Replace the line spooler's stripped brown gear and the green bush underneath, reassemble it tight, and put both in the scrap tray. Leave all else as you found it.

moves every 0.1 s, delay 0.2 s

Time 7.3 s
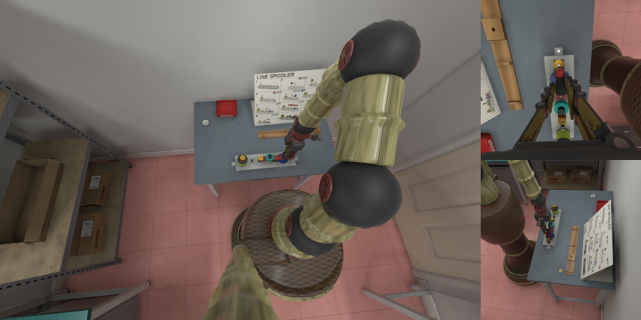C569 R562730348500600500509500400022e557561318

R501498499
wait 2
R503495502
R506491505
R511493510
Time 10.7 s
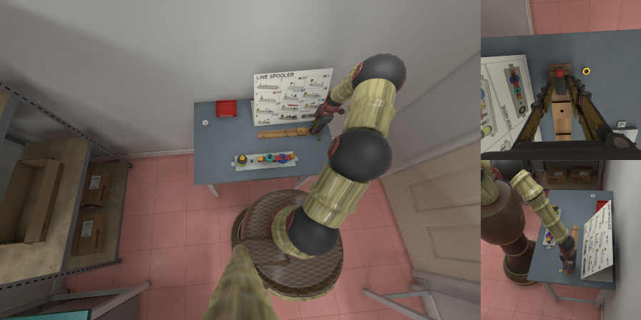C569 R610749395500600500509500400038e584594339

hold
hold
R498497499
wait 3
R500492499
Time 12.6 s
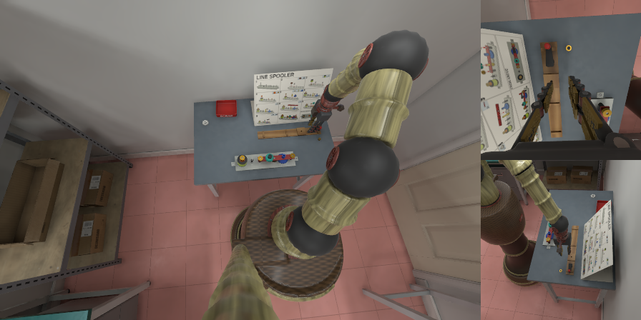C569 R595729384500600500509500400034e575573329

R456498468
R457498468
R457498468
R457498468
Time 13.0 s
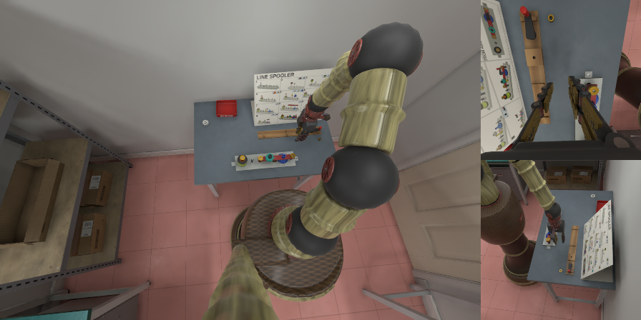C569 R577729371501600500509500400034e565567325

R457498469
R460499470
R463499472
R468499476
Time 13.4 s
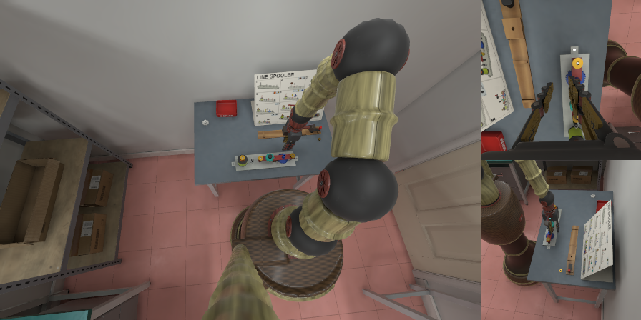C569 R558728358501600500509500400034e555562320

R474501480
R481508485
R487513490
R493513494
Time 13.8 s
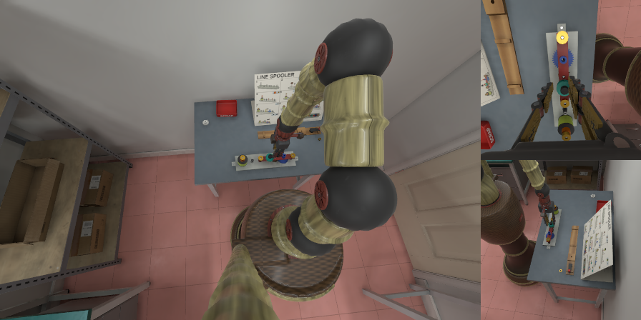C569 R545729349501600500509500400034e546560317

R498509497
R501504499
R501500499
hold
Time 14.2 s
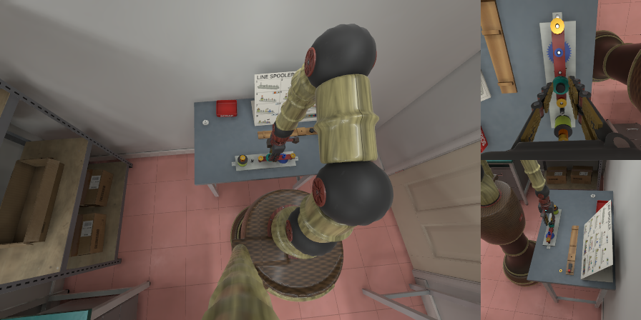C569 R542735347500600500509500400034e543564320

hold
R501498499500500500479
hold
hold
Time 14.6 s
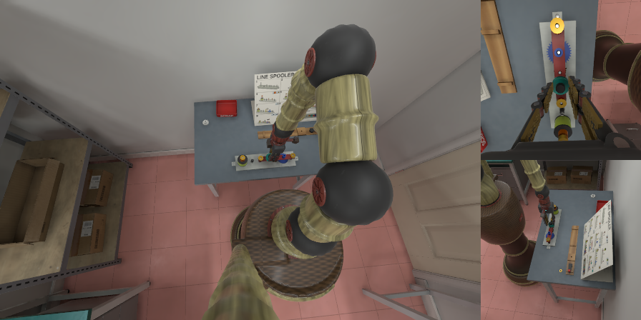C569 R542735347500600500509500400034e543564320

R501499499
hold
hold
hold
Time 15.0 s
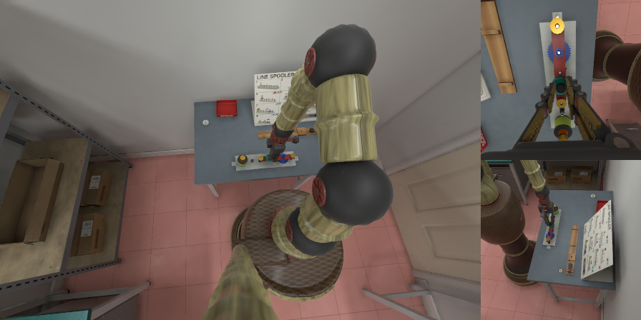C569 R542735347500600500509500400021e543564320

hold
hold
hold
hold
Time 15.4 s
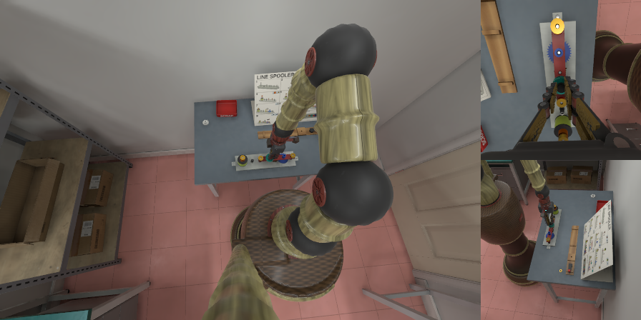C569 R542734347500600500509500400012e543564320

hold
hold
R501499499
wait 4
R501498499
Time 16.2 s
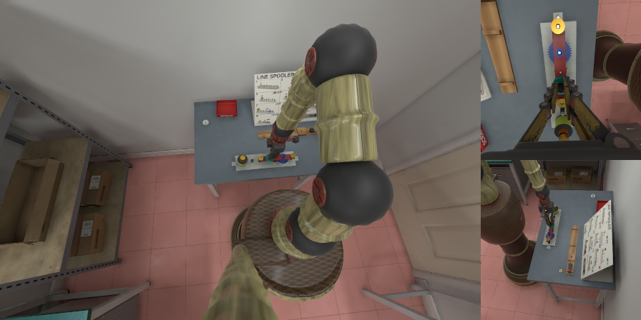C569 R542734347500600500509500400013e543564320

R501497499500500500521
hold
hold
hold
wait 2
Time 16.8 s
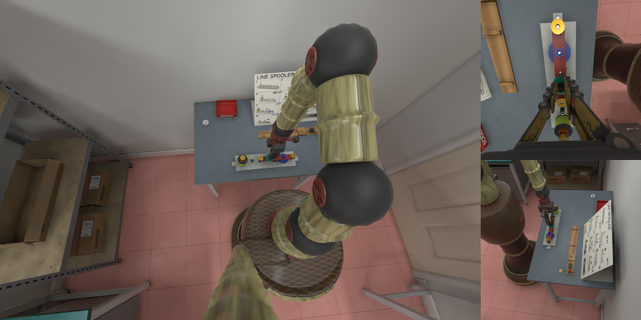C569 R542734347500600500509500400018e543564320

hold
R498501499
R496503498
R496505498501499500500
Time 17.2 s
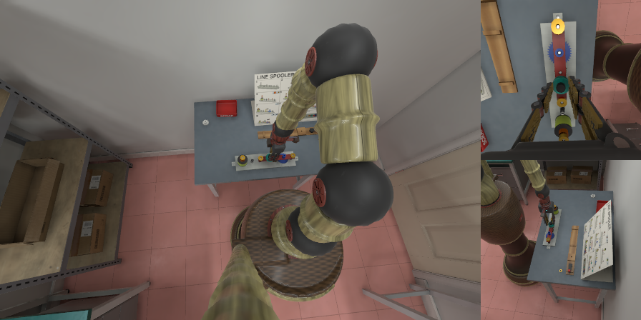C569 R542734347500600500509500400034e543564320

R498505499
hold
hold
R501499499
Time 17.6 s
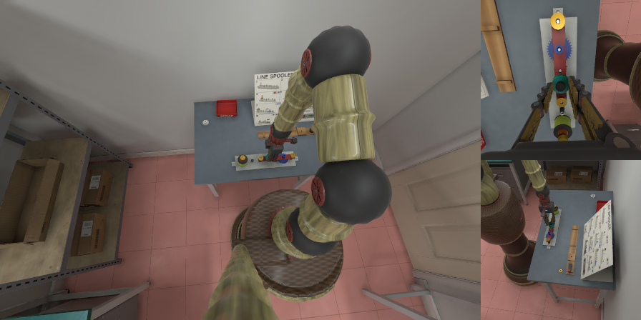C569 R541736347500600500510500400034e542566321

hold
hold
R501498499500500501479
hold
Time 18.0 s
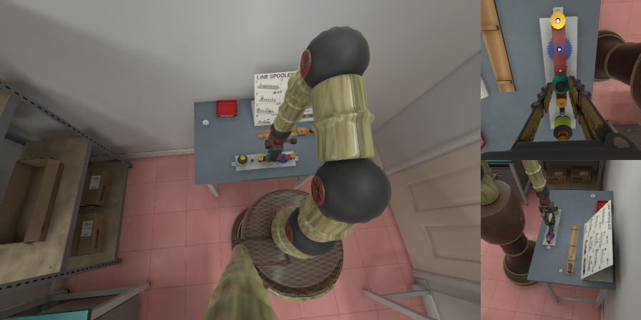C569 R541737347500600500510500400034e542566321

hold
hold
hold
hold
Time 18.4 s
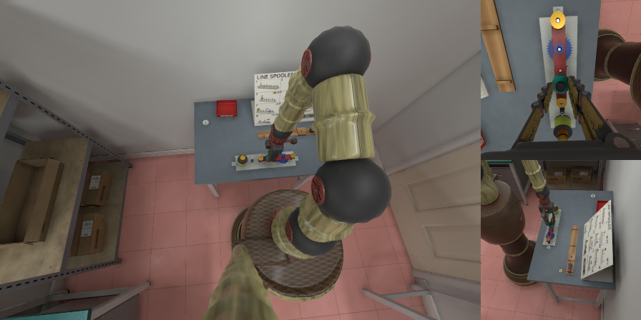C569 R541737347500600500510500400033e542566321

hold
hold
hold
R501499499500500500490
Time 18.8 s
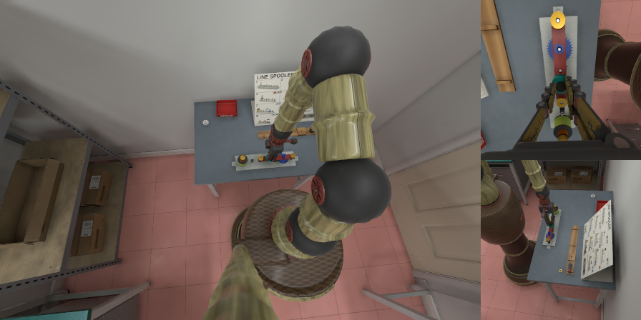C569 R541736347500600500510500400020e542566321

hold
hold
hold
hold
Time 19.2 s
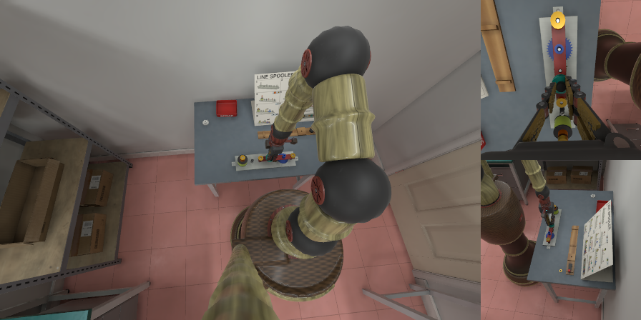C569 R541737347500600500510500400020e542566321

hold
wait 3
R502499499
hold
hold
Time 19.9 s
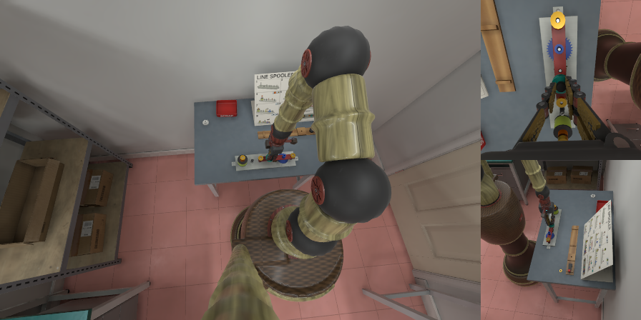C569 R541737347500600500510500400020e542566321

R502497499
R502494499
R502492499
R502492498
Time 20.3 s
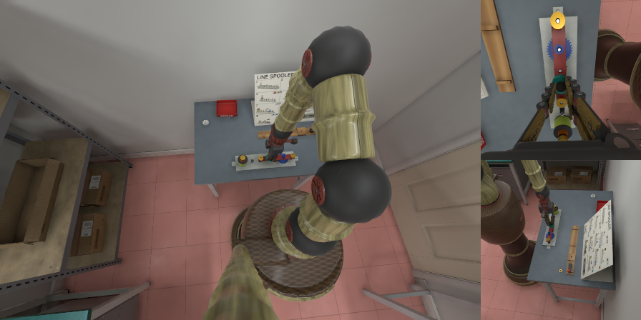C569 R541736347499600500510500400020e543566321

R502492499
R502492499
R502492499
R501492499
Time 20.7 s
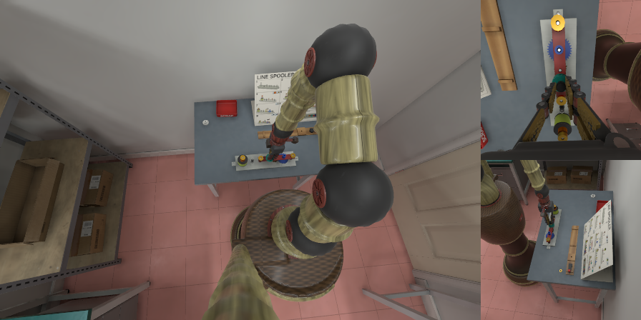C569 R541734347499600501510501400020e543563319

R500493499
R500494499
R501496499
hold
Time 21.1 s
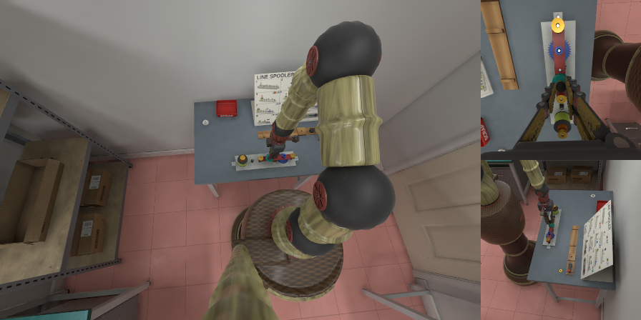C569 R541731347500600500510500400020e543561318

hold
R502494502
R503490506
R506490513
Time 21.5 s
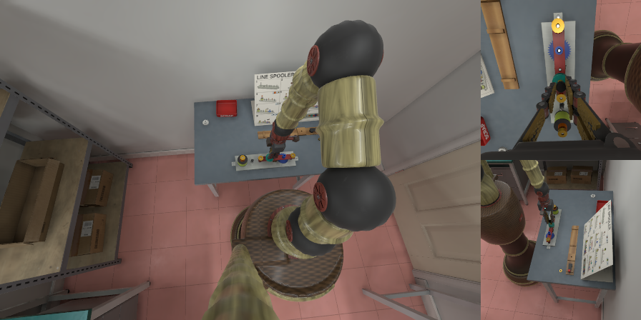C569 R541730347500600500510500400020e543561317

R509494519
R511497526
R512498530
R513498531
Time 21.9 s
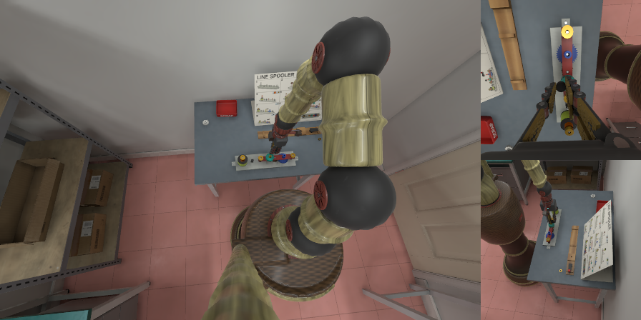C569 R544727354499600500510500400020e544559317

R512500530
R511506526
R509513520
R505521512
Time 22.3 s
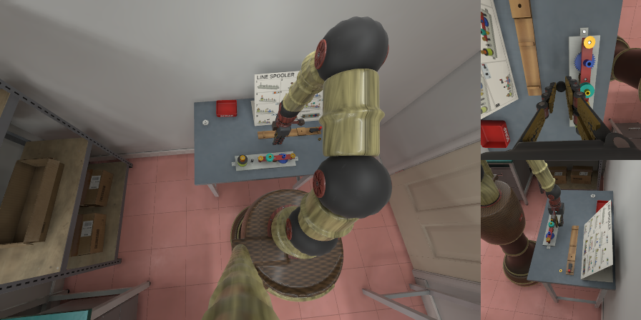C569 R549728367499600500510500400020e547563322

R502527505
R501532500
R501533499
R501529499
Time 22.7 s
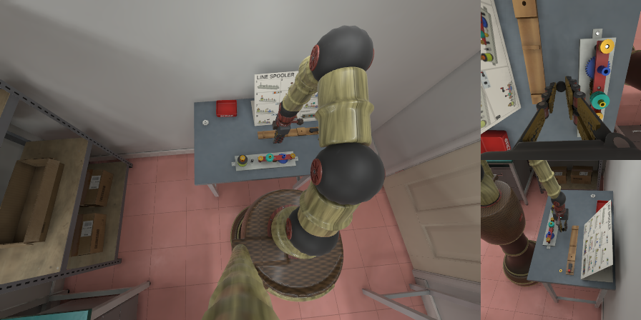C569 R551738372500600499510500400020e549571330

R501523499
R500515499
R500508498
R500502499
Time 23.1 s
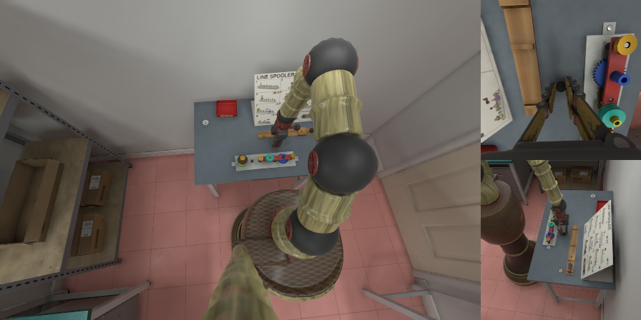C569 R551751371500600500510500400020e549582336

R501500499500500500514
hold
hold
hold
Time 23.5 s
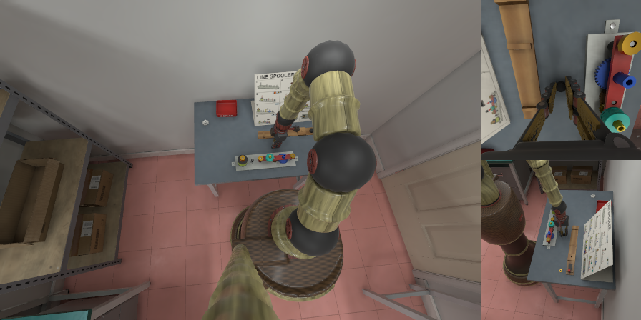C569 R551753372500600500510500400020e549584337

hold
hold
hold
hold
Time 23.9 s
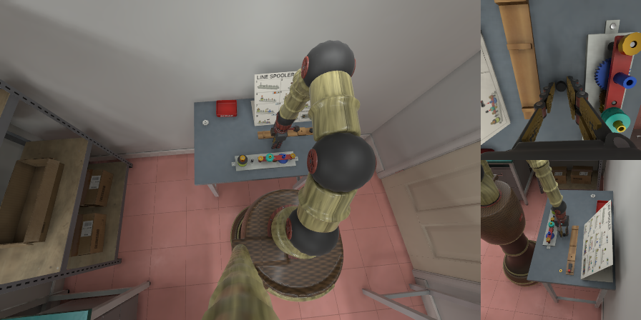C569 R551753372500600500510500400030e549584337

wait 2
R500493499
R500485499500500500521
R501474499
R501466499
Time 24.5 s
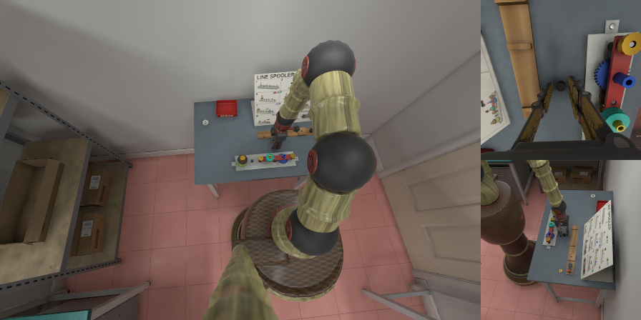C569 R551752371500600500510500400034e549583337

R500463498
R499466496
R496472490
R493479482
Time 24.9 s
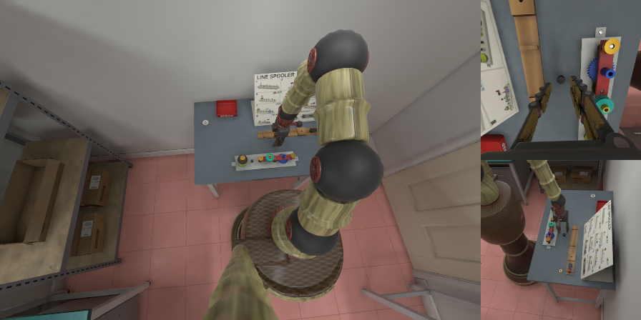C569 R551739371500600500510500400045e549573330

R490488473
R488495468500500500500
R487498466
R487500466
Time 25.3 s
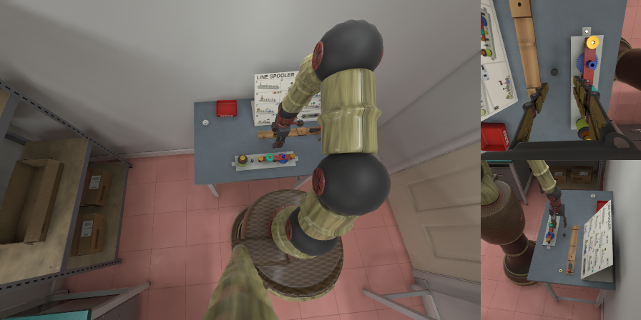C569 R548730364500600500510500400055e547564323

R489506470
R492513475
R495518486
R498520493
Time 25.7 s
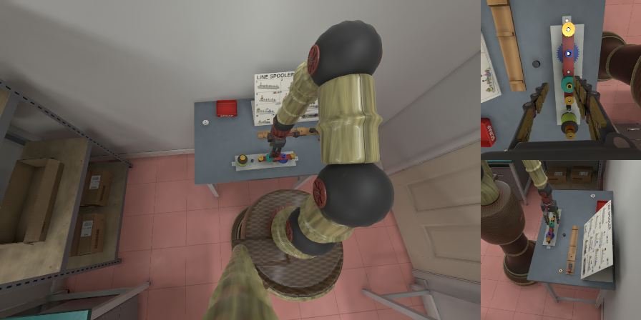C569 R542731351500600501510501400055e543562319

R500516497
R501510498
hold
R501500498
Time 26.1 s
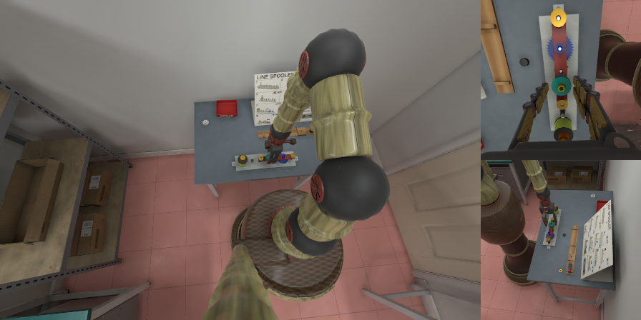C569 R541739347500600500510500400055e542568323

hold
hold
R501498500500500500480
hold
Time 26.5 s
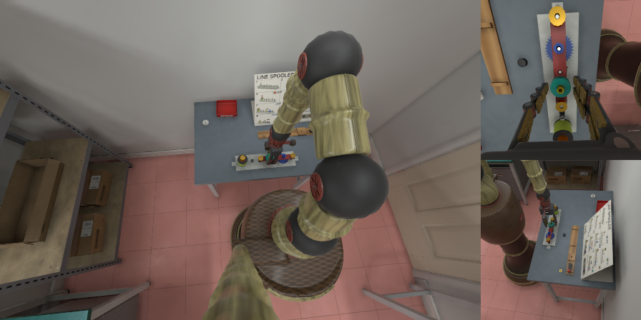C569 R541741347500600500510500400055e542569324

hold
hold
hold
hold
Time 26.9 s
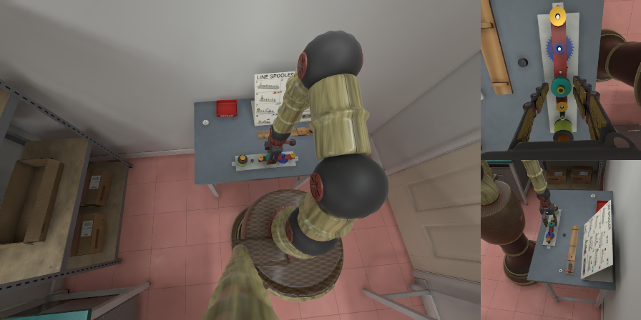C569 R541741347500600500510500400052e542569324

hold
hold
hold
R501499499500500500490
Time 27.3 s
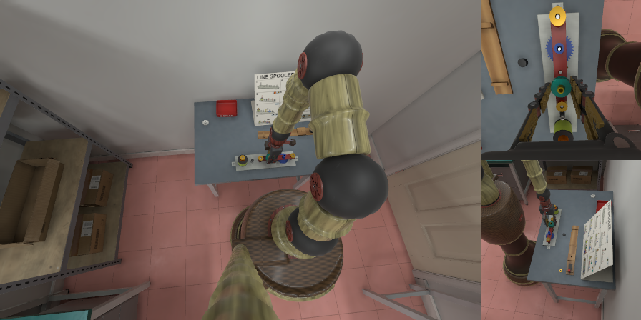C569 R541741347500600500510500400042e542569324

hold
hold
hold
hold
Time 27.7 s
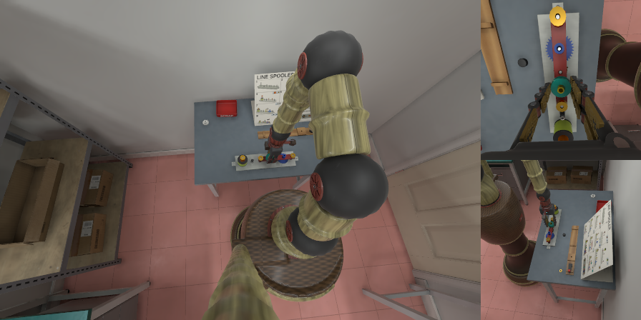C569 R541741347500600500510500400042e542569324

hold
hold
R501493499
R501485500
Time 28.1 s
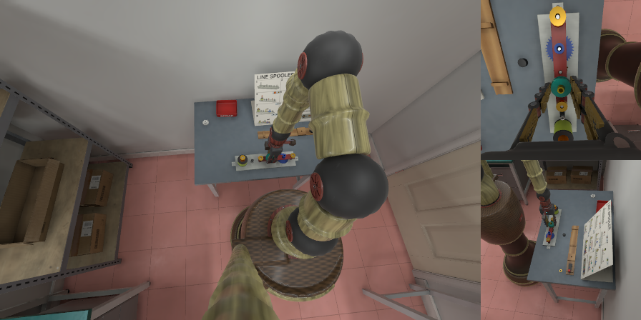C569 R541741347500600500510500400041e542569324

R500476501
R500472504
R499475513
R497482522
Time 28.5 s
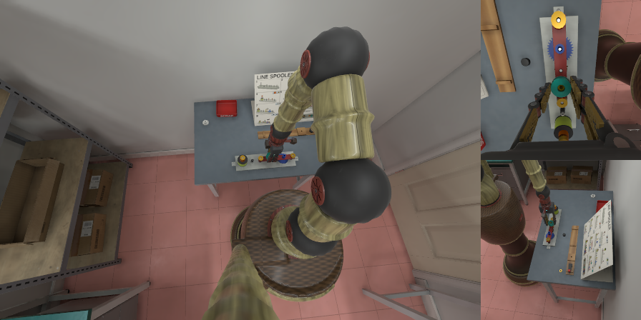C569 R540735347500600500510500400041e542565320

R496491531
R495497535
R495502534
R496506529
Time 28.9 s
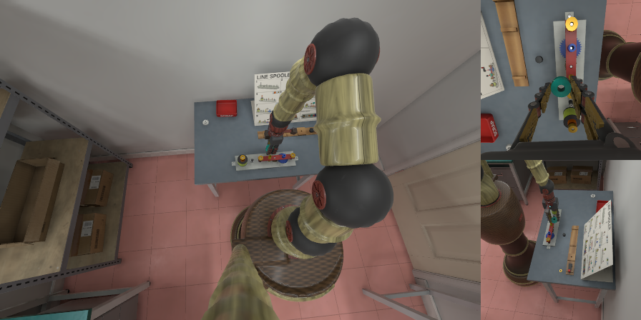C569 R539728357500600500510500400041e541561319

R498515520
R500523511
R501531504
R501535501
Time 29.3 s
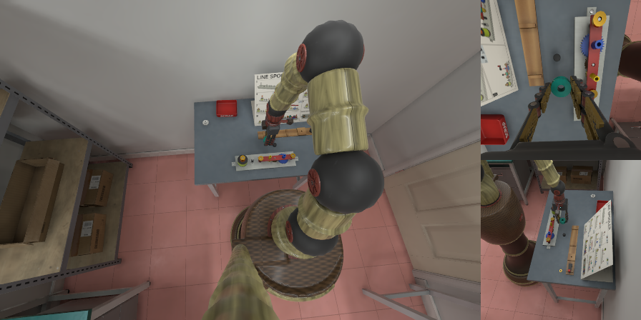C569 R537732369500600499510499400041e540567326

R501532499
R501526498
R501517498
R501510498
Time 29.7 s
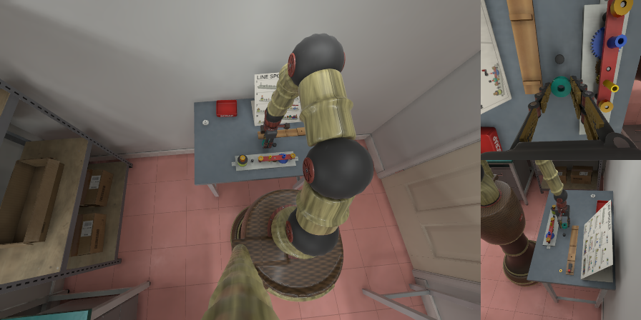C569 R537746370500600499510499400041e539579334

R501504499
R501500499500500500514
hold
hold
